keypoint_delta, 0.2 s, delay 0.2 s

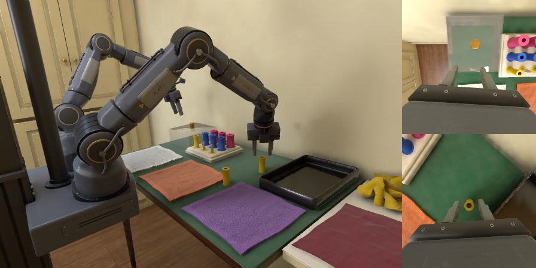R 211 332 889, 5 94 34, 99 0 -14, 45. L -138 234 1311, 22 97 14, 54 0 -84, 53. Base. Camera 412, -2 27 96, 100 7 0

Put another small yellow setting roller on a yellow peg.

R499534501 B500500500
